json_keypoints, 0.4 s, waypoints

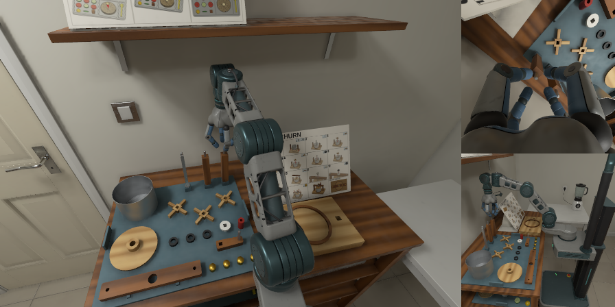R 675 18 242, 0 0 -100, 0 100 0, 38, tips 0 -28 157, 30 0 157, 0 30 157, -30 0 157. Base. Head -13 38. Camera 24 144 709, 77 -18 -62, -23 -97 0
{"arm": {"points": [675.4, 18.0, 362.2, 675.3, -11.2, 242.2, 675.3, 47.2, 242.2], "thumb": [0.0, -27.6, 156.9], "index": [29.5, 0.0, 156.9], "middle": [0.0, 29.8, 156.9], "ring": [-29.8, 0.0, 156.9]}, "base": [0.0, 0.0, 0.000], "head": [-0.229, 0.664]}

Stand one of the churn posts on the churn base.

{"arm": {"points": [678.5, 18.4, 354.9, 678.5, -11.2, 234.9, 678.5, 47.9, 234.9], "thumb": [0.0, -29.1, 157.5], "index": [29.9, 0.0, 157.7], "middle": [0.0, 29.2, 157.8], "ring": [-29.2, 0.0, 157.8]}, "base": [0.2, 0.0, -0.001], "head": [-0.226, 0.663]}
